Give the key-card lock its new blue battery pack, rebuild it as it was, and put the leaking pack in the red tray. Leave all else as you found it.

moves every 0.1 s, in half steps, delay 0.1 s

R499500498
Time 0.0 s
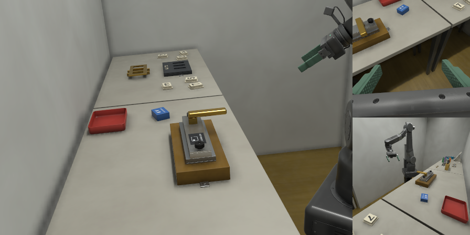C523 R595587538426561529537500593110e611489455

B501498500
B505491500
B511482500
B516472500
B520464500
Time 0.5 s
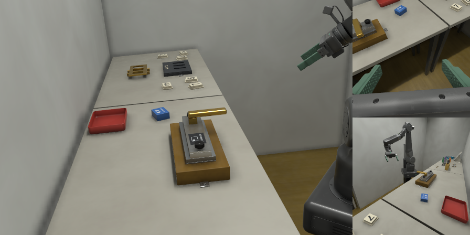C523 R596586546426561529537500593110e612489463

B523458500
B527453499
B530448499
B532444500
B532443500
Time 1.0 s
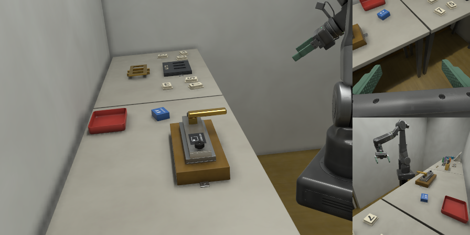C523 R600587577426561529537500593110e616489494

B532443500
B532444500
B531446500
B529450499
B526455499
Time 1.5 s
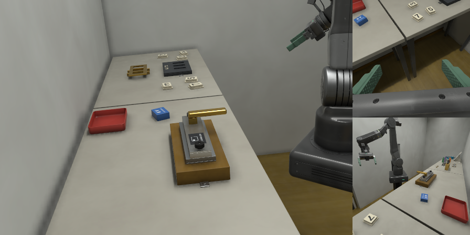C523 R605587612426561529537501593110e621489528

B522461500
B517468500
B513477500
B508486500
hold
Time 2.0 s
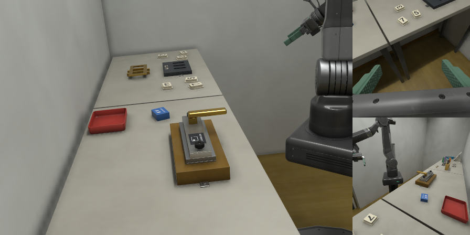C523 R608587630426561529537501593110e624489546

hold
hold
hold
hold
hold
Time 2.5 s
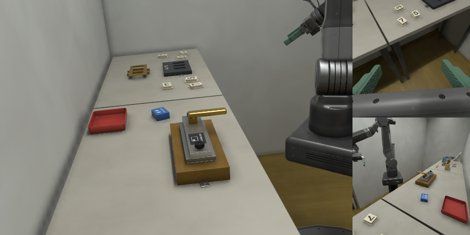C523 R608587629426561529537501593110e624489546

hold
R499500498
R499508498e500508500
R499522498e500522500
R499536498e500536500
R499546498e500542504
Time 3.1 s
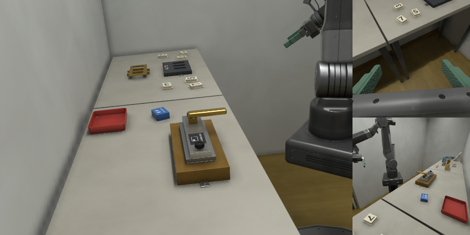C523 R608592629426561529537501593110e624494546

R499550498e502542506
R497544499e501540502
R497540499e500540500
R499536498e499540498
R499536498e499540498
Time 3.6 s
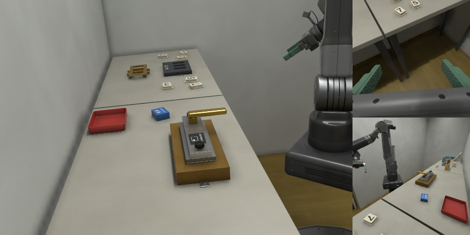C523 R608604629426561529537501593110e624505547

R499538498e499540498
R499538498e500540500
R499532498e500538496
R499518498e496530491
hold
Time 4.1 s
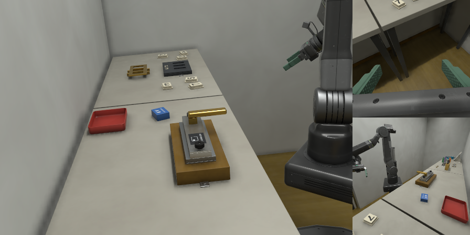C523 R608613629426561529537501593110e624515546

hold
hold
hold
hold
R491498489516486492460
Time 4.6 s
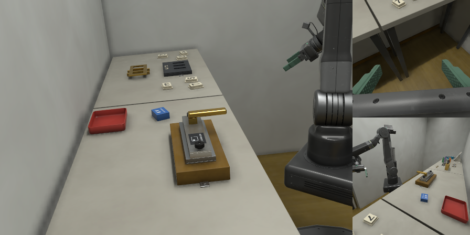C523 R608613629426561529537501593110e624516546

R479496475535468484460
R462492456553450475460
R449488443567436471500
R443488434573430470460
R445488433573428470464
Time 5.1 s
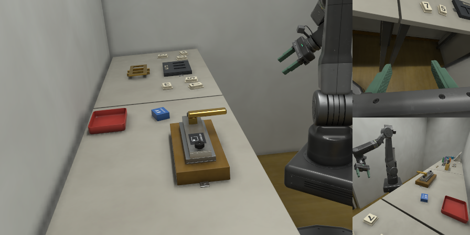C523 R597611617427563526486449585070e620514532

R445488433573426470500
R443490434574426471500
R443490434574426474500
R445488433574426474500
R446488435572424475500
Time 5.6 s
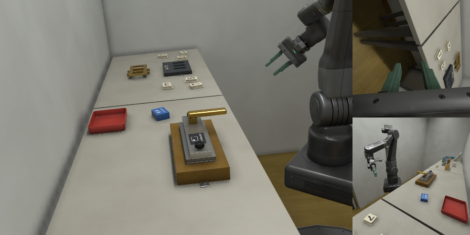C523 R582608599428566521433426504036e621516508

R444488436572424475500
R448490441567428478500
R468492461542454487500
R490498488514484496500
hold
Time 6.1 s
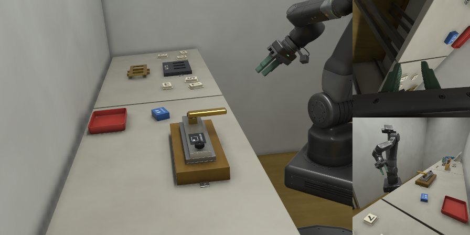C523 R572606587429569517437450440036e632520496

hold
hold
R488494510507490496500
R472488523520476490500
R444486536536452482500
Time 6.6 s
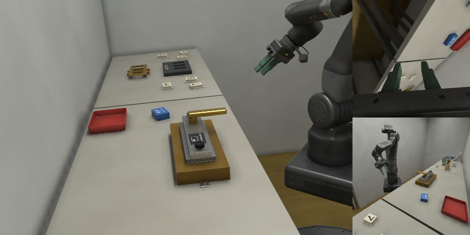C523 R569604589430570516441457432036e632519500

R421482539549432476500
R409484528558422475500
R407490507559420477500
R410494486558418479500
R416498469559418481500
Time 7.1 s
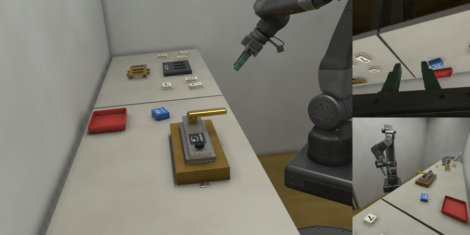C523 R546601593440579507503511401036e629515519

R425500453559416484500
R433500441557416485500
R441500431556416488500
R449500424555414489500
R457500418554414491500
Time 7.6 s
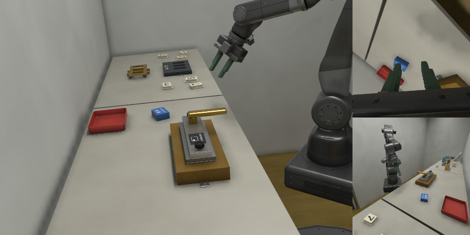C523 R527601577446584506573550453036e629515525

R463500412553414494500
R469498408553414494500
R472496409554412496500
R474494405554412499500
R477490401552412503500
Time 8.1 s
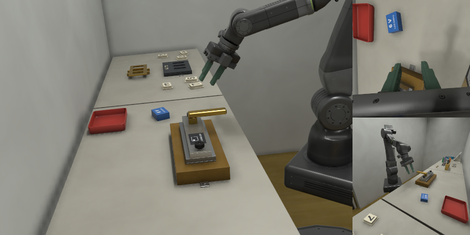C523 R518600551446584506575545548036e633515529

R481488396551414505500
R480486394552414507500
R481484393550416508500
R482482398544424510500
R487486420533444510500
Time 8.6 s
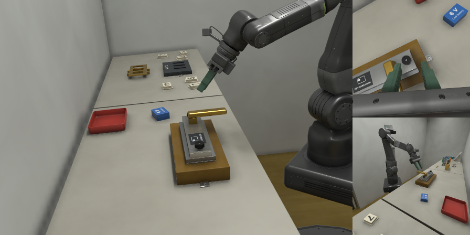C523 R513596522438578500511509599036e633515534

R492490450519464507500
R496494479508484502500
R498498494
R500500500498500501500
hold
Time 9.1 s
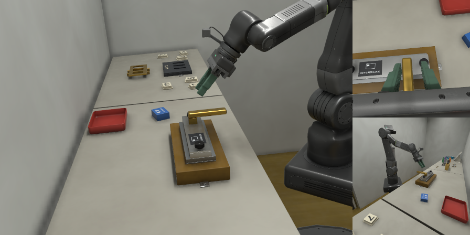C523 R512595515436577496494499600036e632515535

hold
R492506498
R484514494
R474526488
R470534486
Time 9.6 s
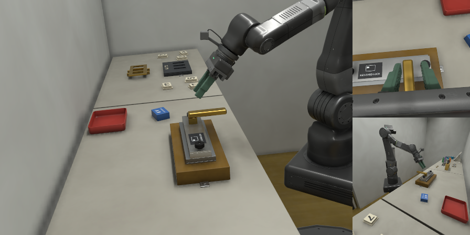C523 R508598514436576496494500600036e627515533

R471540488499498498500
R480544491
R491544497
R497542499
R500538500
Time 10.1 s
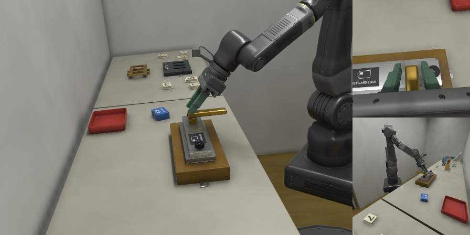C523 R503610512436577495493500600036e616514528

R501536502
R501524502
R501514502
R501506502
hold
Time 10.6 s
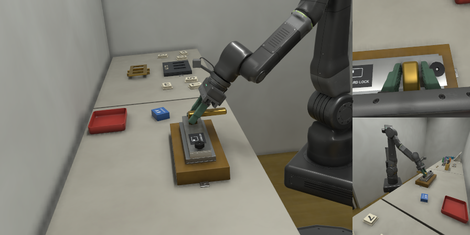C523 R503616512436577495493500600036e612515527

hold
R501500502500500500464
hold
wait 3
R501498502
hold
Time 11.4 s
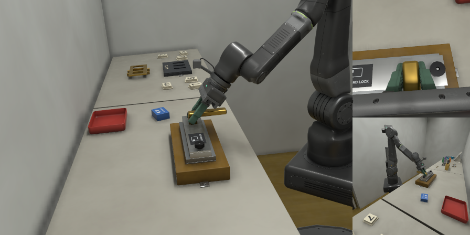C523 R503616512436577495493500600026e612515527

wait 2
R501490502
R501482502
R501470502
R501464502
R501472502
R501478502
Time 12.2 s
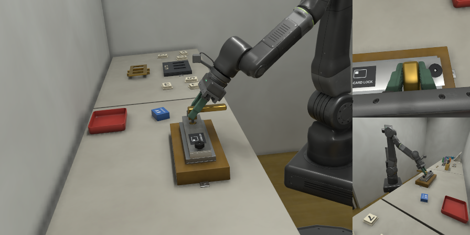C523 R503610512436577495493500600027e616514528

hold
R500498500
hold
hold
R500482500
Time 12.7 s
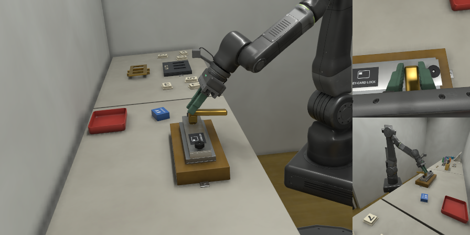C523 R503608512436577495493500600026e617514529

R501464494
R502450470499500503500
R502448440500500504500
R501464416499500506500
R501482402500500507500
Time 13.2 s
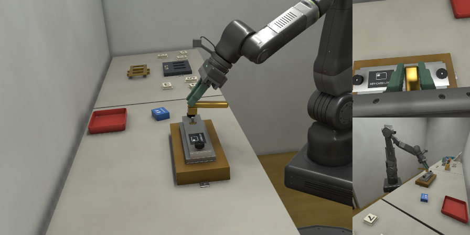C523 R504597500434575496493500600026e620514530

R502496396500500507500
R503502394498500508500
R504510395497500507500
R502516396497498507500
R502524399498498508500
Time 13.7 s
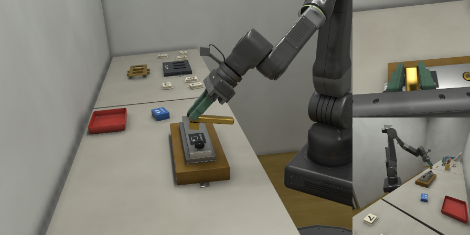C523 R504599471429570496494500600026e610515521

R503530401500500507500
R504538402500500507500
R503546408498498508500
R502558418497498507500
R502570430499500506500
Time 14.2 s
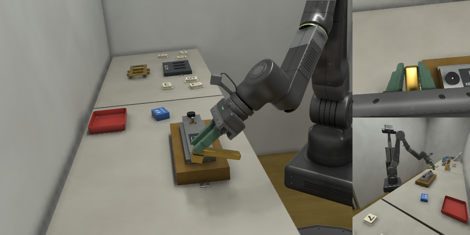C523 R505611444424565495494500600026e598520502

R502576451499500506500
R502574473
R501552490
R500528500500500500500
R500512504
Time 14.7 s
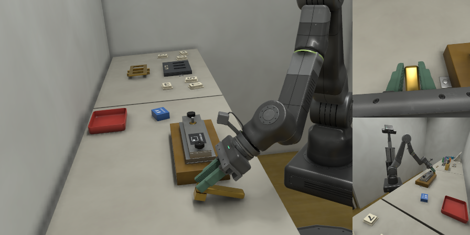C523 R505627436422563495494500600026e590526490

R500508504
hold
hold
hold
R500498500499498503519
hold
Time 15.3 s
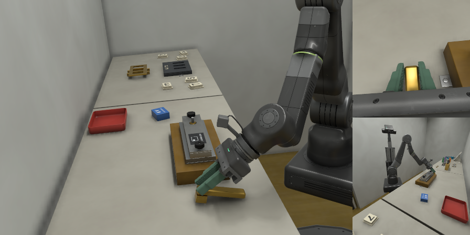C523 R505628436422563495494500600026e589526490

R499498503500500500500
hold
hold
hold
R501492502
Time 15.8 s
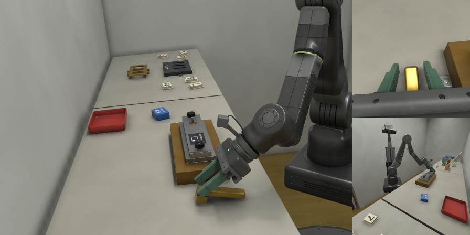C523 R505628436422563495494500600045e589526490

R501478502
R501462502
R501454502
R499458503492508498500
R500470507475520495500
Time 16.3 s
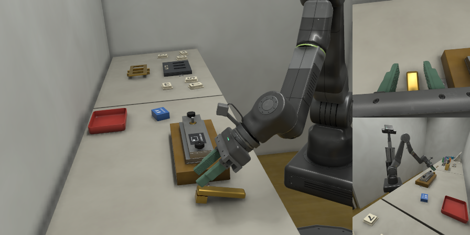C523 R505619437423563495496503600045e594524494

R502478511456538488500
R502482518439556482500
R503486519431568478497
R502486522430572476500
R502488522431576478500
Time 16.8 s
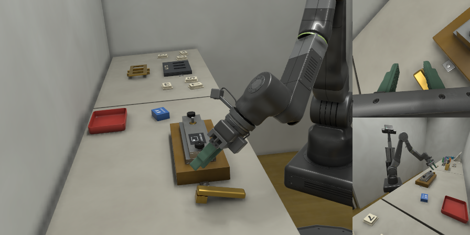C523 R505614441432573496549550572045e597521499

R502490525434578478500
R503490524438580478500
R502490525441582478500
R502490525444584479500
R503490527447584480500
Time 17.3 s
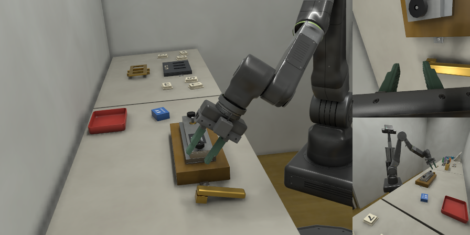C523 R506612447445584497583553482042e598520503

R503492527449586480500
R503492527453590478500
R505492526455592479500
R503494527458592479500
R503496527461594480500
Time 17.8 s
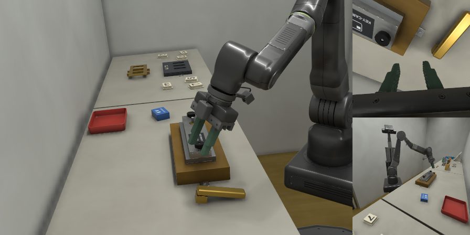C523 R507610454460592498538514409042e597519506

R503496527464596481500
R503494527468596480500
R503494527471598481500
R503498527475598480500
R504500528478598481500
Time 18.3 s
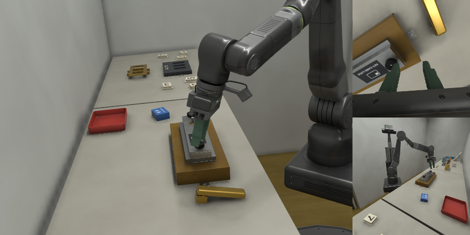C523 R507609461477597498449487415042e594520507

R503500527481600481500
R503500527485602481500
R503504527488602481500
R505510526492602484500
R504514521496590483500
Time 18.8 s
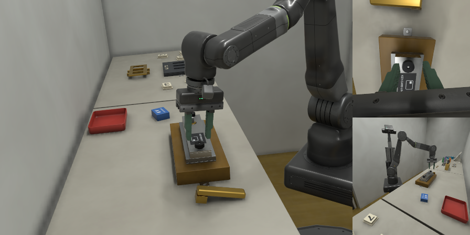C523 R508610468494600499400493497042e590521507

R503516512499570487500
R502520506500544493500
R502526503501518497500
R502524503500504500500
R501516502
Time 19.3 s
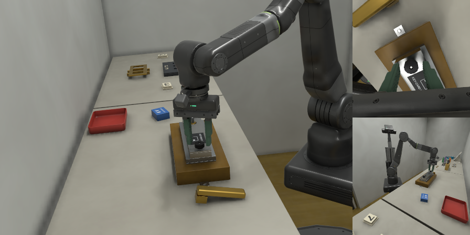C523 R508616469500600500405500533042e586522505

R503508501500500500460
hold
R501500502
hold
hold
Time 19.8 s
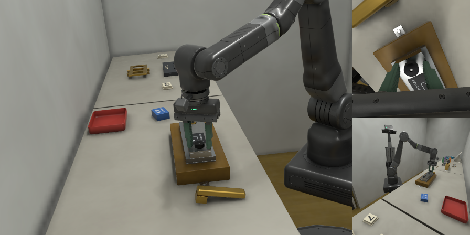C523 R508617469500600500405500533025e585523505

hold
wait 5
R501498502498468501500
R501498502498434501500
R501498502500412500500
R501498502500400500500
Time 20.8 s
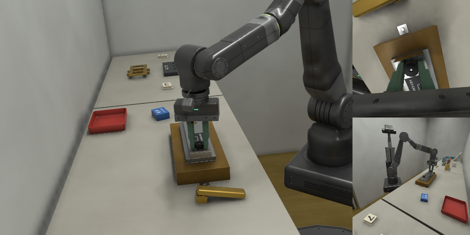C523 R508617469500600500400500500024e586523505

R501498502500394500500
R501498502500392500500
R501498502500392500500
R501498502500394500500
R501498502500394500500
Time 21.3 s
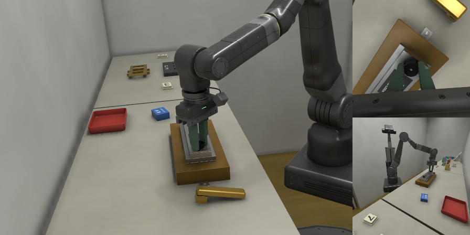C523 R508617469500600500446500416024e586523505

R501498502500392500500
R501498502500392500500
R501498502500394500500
R501498502500394500500
R501498502500394500500
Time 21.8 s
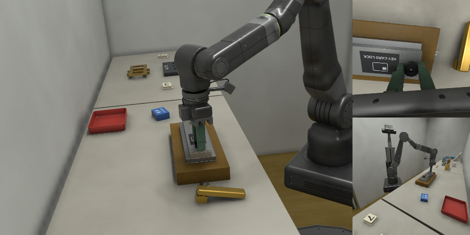C523 R508617469500600500543500410024e586522505

R500498500500394500500
R500498500500392500500
R500498500500392500500
R500498500500394500500
R500498500500394500500
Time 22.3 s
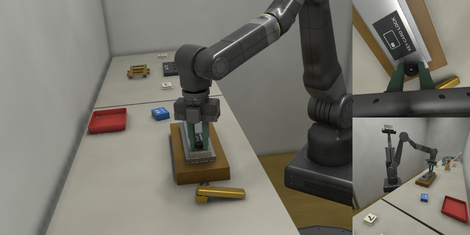C523 R508617469500600500599500490024e586523505

R500498500500392500500
R500498500500392500500
R500498500500394500500
R500498500500394500500
R500498500500392500500
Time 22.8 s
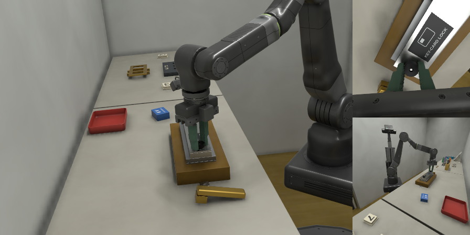C523 R508617469500600500561500579024e586523505

R500498500500392500500
R500498500500396500500
R501498502500408500500
R501498502500424500511
R501498502500456500500
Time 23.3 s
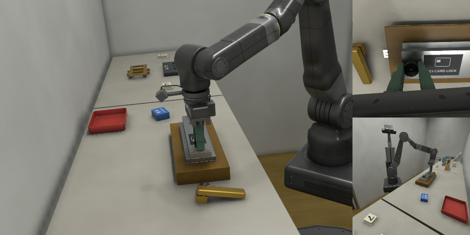C523 R508617469500600500472500596024e586522505

R501498502500484500500
hold
R503500501500506500500
R503500501500534500500
R501498502500562500500
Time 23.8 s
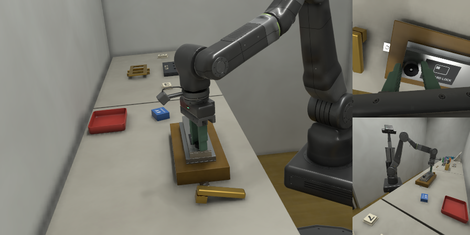C523 R508617469500600500464500593035e586522505

R501498502500586500500
R501500502500602500500
R501500502500606500500
R501498502500608500500
R501498502500608500500
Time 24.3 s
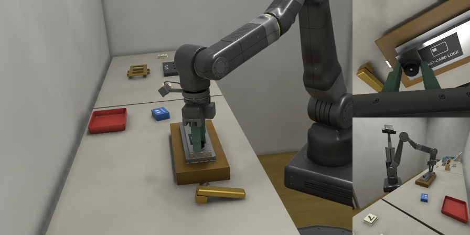C523 R508617469500600500550500587035e586522505

R501498502500608500500
R501500502500608500500
R500500500500606500500
R501500502500606500500
R501498502500608500500
